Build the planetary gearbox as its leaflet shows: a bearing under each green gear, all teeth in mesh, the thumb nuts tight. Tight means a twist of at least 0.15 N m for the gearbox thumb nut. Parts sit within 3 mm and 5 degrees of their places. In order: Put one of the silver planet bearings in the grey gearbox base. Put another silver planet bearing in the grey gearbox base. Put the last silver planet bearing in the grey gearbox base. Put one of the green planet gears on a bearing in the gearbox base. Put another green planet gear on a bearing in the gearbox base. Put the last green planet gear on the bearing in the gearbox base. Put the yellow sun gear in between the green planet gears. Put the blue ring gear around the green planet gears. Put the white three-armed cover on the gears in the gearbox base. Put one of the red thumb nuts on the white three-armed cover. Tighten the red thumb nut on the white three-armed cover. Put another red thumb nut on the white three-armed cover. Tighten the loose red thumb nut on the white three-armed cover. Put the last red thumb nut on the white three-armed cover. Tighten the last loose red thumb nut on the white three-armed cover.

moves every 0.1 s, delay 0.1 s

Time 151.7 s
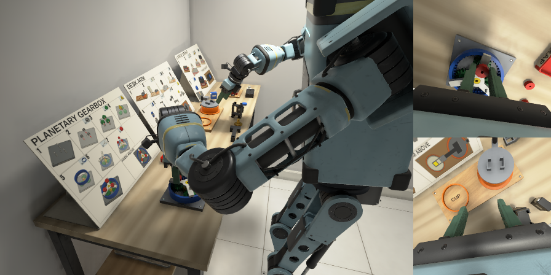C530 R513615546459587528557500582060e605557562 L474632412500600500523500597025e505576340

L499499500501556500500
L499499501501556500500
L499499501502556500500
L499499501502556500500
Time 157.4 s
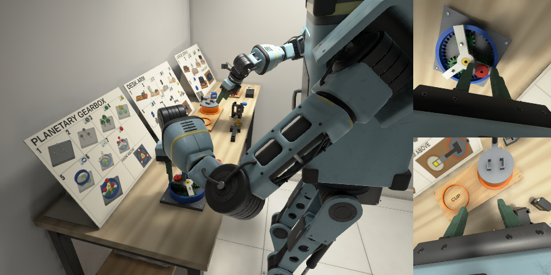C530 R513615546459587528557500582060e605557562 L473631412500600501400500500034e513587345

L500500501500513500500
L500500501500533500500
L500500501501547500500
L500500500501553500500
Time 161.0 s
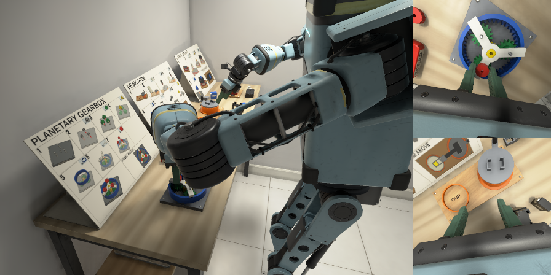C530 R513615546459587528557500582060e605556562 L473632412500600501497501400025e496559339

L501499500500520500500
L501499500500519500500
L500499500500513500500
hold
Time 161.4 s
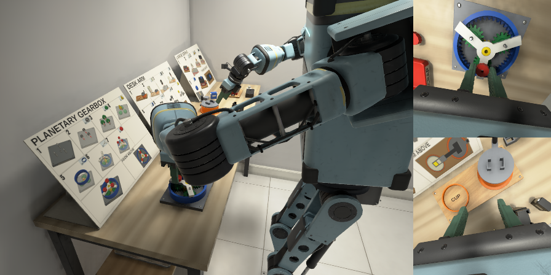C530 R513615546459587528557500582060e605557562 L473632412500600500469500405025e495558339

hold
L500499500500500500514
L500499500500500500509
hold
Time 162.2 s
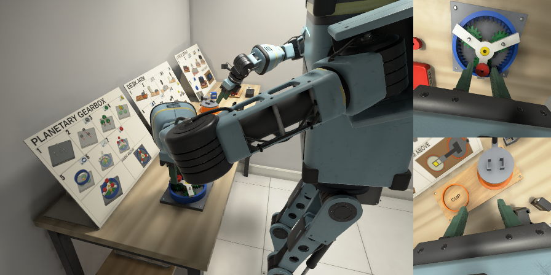C530 R513615546459587528557500582060e605557562 L473631412500600500467501406034e495558339

L500500500500466500500
L499500500499453500500
L500500500499448500500
L500500500499447500500
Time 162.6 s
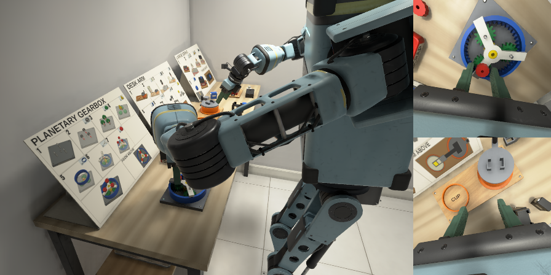C530 R513615546459587528557500582060e605557562 L473631412500600500521500402034e496560339

L500500500499446500500
L500500500499446500500
L500500500500447500500
L500500500500447500500
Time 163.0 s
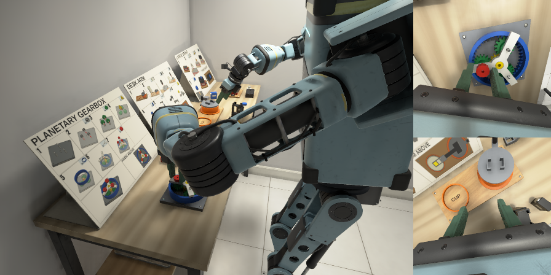C530 R513615546459587528557500582060e605557562 L473631412500600500584500446034e498564339

L500500499499446500500
L500500500499446500500
L500500500499446500500
L500500501499448500500
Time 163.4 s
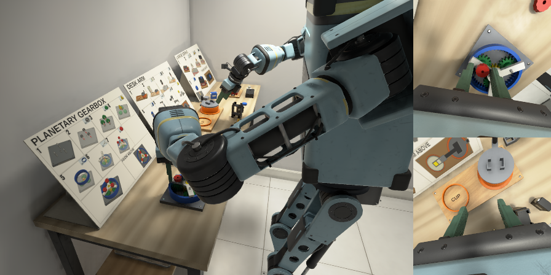C530 R513615546459587528557500582060e605557562 L473631412500600501597500523034e500568339

L501500500499458500500
L500499500499470500500
L501493500500484500500
L502485503500494500504
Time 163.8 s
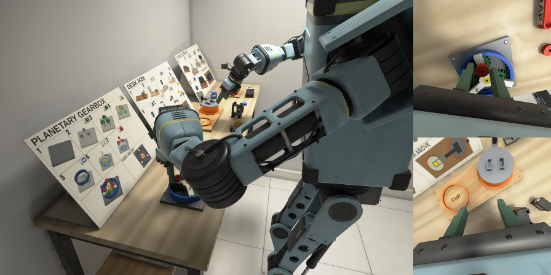C530 R513615546459587528557500582060e605556562 L474631412501600500570499571034e502571339

L510481512500497500500
L520484523499496500503
L528492531499495500500
L532499535500495500504
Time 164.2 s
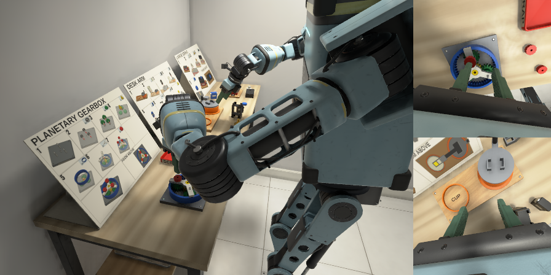C530 R513615546459587528557500582060e605556562 L479624418500600500566500575040e501570342

L534503536500495500500
L533503536500495500503
L533503537500495500500
L532504537499495500500
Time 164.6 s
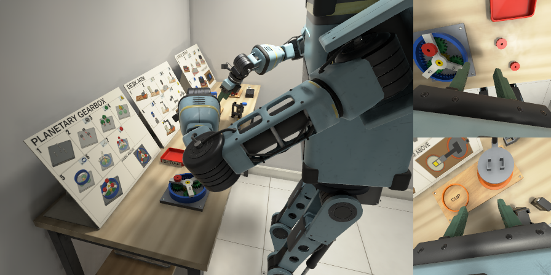C530 R513615546459587528557500582060e605557562 L493625434500600501560499580047e501575355

L530507533499495500500
L527510529500495500500
L519513520500496500500
L510512511500498500505
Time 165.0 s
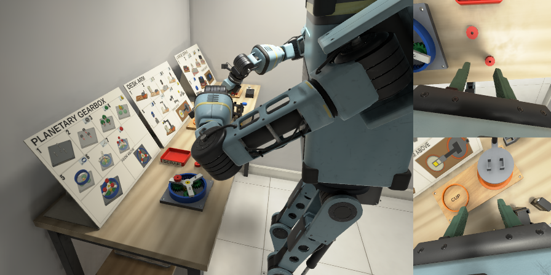C530 R513615546459587528557500582060e605557562 L506628448500600500553500585047e504580369

L504508504501499500500
hold
L500500500500500500497
hold
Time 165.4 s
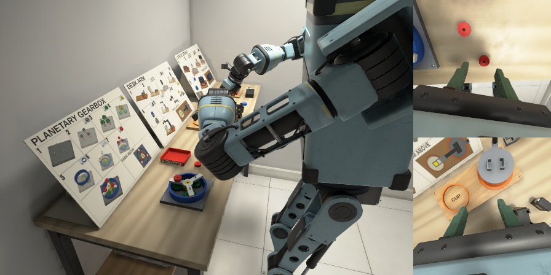C530 R513615546459587528557500582060e605557562 L507631450500600500552500585052e506581372

hold
hold
hold
L500506501500500500494
L500512501500500500485
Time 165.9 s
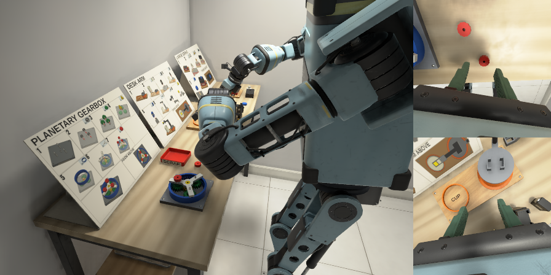C530 R513615546459587528557500582060e605557562 L507631450500600500552500585049e506581372

L500517502
L500518502
L501516501
L500514500
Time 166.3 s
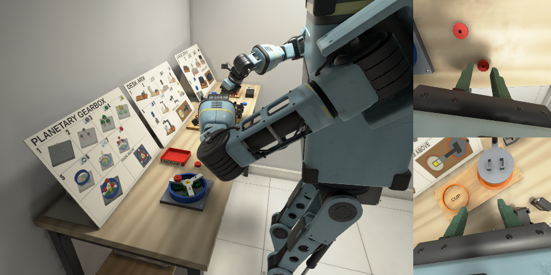C530 R513615546459587528557500582060e605557562 L507637450500600500552500585034e508583373

L499511500
L500510500
hold
L500502500
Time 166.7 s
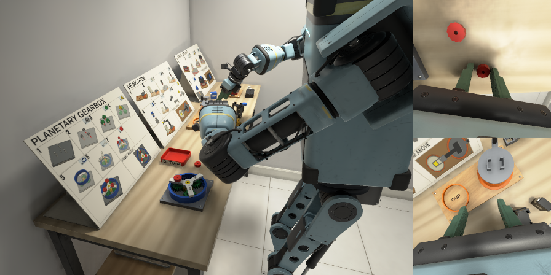C530 R513615546459587528557500582060e605556562 L507643450500600500552500585034e509585373

hold
L500500500500500500477
hold
hold
hold
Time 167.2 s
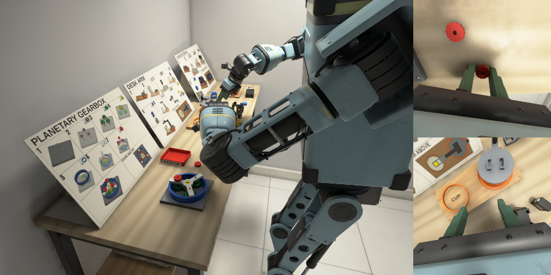C530 R513615546459587528557500582060e605556562 L507643450500600500552500585025e509585373

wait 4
L500501500
hold
hold
L500492500
L500480500
L498465497500499500500
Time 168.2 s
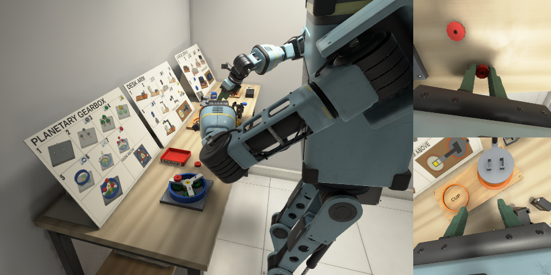C530 R513616546459587528557500582060e605557562 L507641450500600500552500585025e509584373

L496457493500498500500
L491460481500497500500
L484469469500497500500
L479483458500497500500
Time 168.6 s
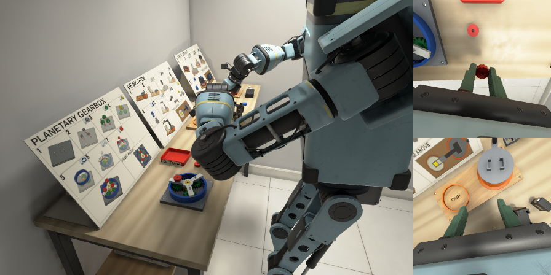C530 R513615546459587528557500582060e605556562 L505624445500600501549500587025e504579369

L477494453
L477499450499498499500
L476500451499497500500
L476500451500497500500
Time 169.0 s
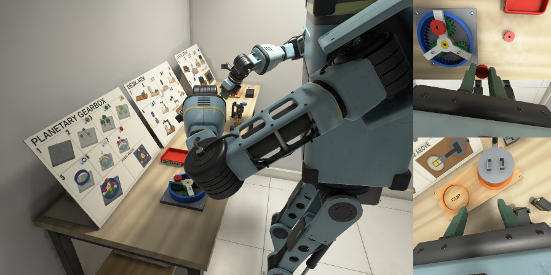C530 R513615546459587528557500582060e605556562 L495621424500600500546500589025e502576350

L477501452500497500500
L481505460
L485511469500498500500
L490515480
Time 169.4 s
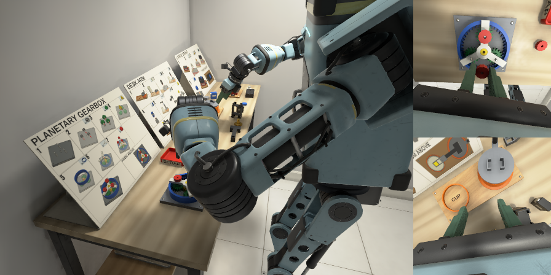C530 R513615546459587528557500582060e605556562 L486623406500600501543500590025e505572332

L494515488500499500500
L498510495499499500500
L499503499
hold
